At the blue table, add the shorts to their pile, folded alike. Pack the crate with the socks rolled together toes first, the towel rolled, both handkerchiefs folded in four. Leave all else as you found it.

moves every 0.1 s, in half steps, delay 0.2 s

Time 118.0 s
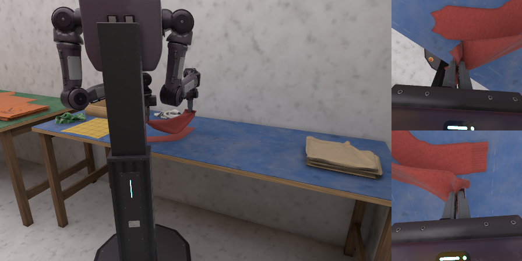C521 R494610626499600500539500592003e474565541 L438609583500600500599500514005e374566524

R513504490 L513506490
hold
hold
hold
hold
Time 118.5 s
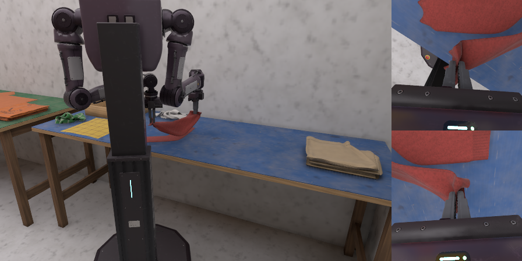C521 R500610623500600500539500592003e474565539 L443610580500600500599500514005e375566526

hold
hold
hold
hold
R494506508 L494506508
R487512515 L487512515
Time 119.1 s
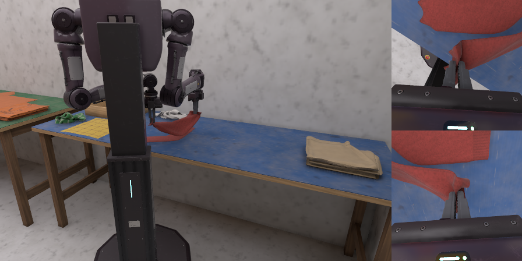C521 R500610623500600500539500592003e474565539 L443610580500600500599500514005e375566526

R481518523 L481518523
R476522529 L474524528
R475526531 L474526528
R478528526 L476528527
R481528523 L481528523
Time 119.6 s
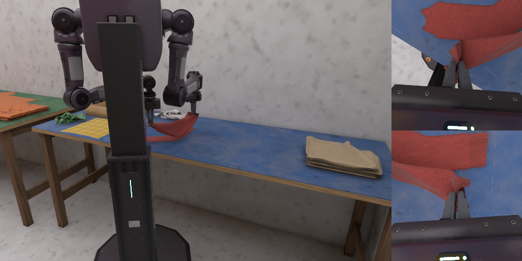C521 R495615629500600500539500592003e479566543 L439614586500600500599500514005e374566527

R482528519 L483530520
R484530516 L485530519
R487530515 L486532514
R487530515 L487532513
R489532514 L489532514
